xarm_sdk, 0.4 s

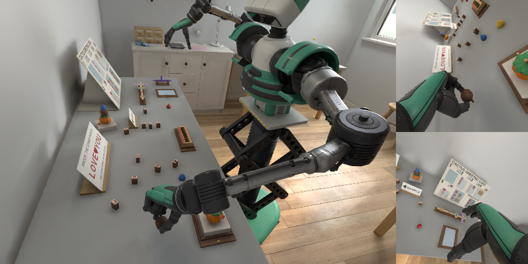R 343 -383 306, 1 0 -100, 97 -26 1, 96, tips 15 -12 123, 21 106 124, 4 106 125, -13 107 122, -28 104 102. L 536 438 65, 33 9 -94, -28 96 -1, 13, tips 15 -27 124, 15 -66 125, 6 -44 64, -10 -42 58, -21 -41 52. Base. Camera 583 775 550, -28 -80 -54, -96 26 10
right.set_servo_cartesian([343.1, -383.3, 305.6, 179.4, 0.1, 75.1])
right.set_gripper_position(850)
right.move_thumb(14.9, -12.0, 123.1)
right.move_index(21.1, 105.7, 124.2)
right.move_middle(4.0, 106.3, 125.3)
right.move_ring(-12.5, 106.7, 121.6)
right.move_little(-28.2, 104.4, 102.2)
left.set_servo_cartesian([536.2, 438.4, 65.5, -179.4, 19.7, -163.5])
left.set_gripper_position(117)
left.move_thumb(15.0, -26.9, 124.5)
left.move_index(15.0, -65.7, 125.0)
left.move_middle(6.3, -44.5, 63.8)
left.move_ring(-9.6, -41.5, 57.5)
left.move_little(-21.5, -41.1, 52.4)
base.move(0.0, 0.0, 0.0)

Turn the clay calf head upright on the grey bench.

right.set_servo_cartesian([343.1, -383.4, 305.7, 179.4, 0.1, 75.1])
left.set_servo_cartesian([541.7, 439.8, 61.6, -179.4, 9.0, -148.3])
left.set_gripper_position(0)
left.move_thumb(15.9, -33.4, 122.3)
left.move_index(15.9, -58.8, 123.3)
left.move_middle(6.3, -44.6, 63.9)
left.move_ring(-9.8, -41.0, 58.0)
left.move_little(-21.2, -41.1, 52.4)
